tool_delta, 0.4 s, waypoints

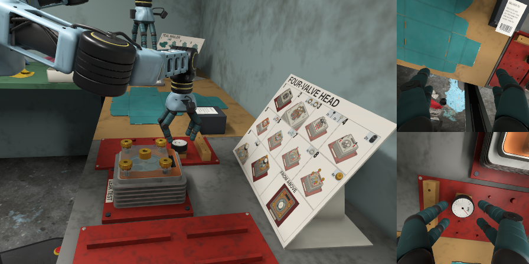R -33 336 772, 0 100 0, -93 0 -37, 51, tips 18 -34 131, 19 34 131, -19 34 131, -19 -34 130. L -197 123 1112, 0 100 0, 48 0 -88, 112, tips 19 66 131, 19 -66 131, -19 -66 131, -19 66 131. Base. Camera 1213, 3 38 92, 100 -7 0

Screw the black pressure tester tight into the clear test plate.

R501500525500500500501t500500500i500500500m500500500r500500500 L500500500 B500500500
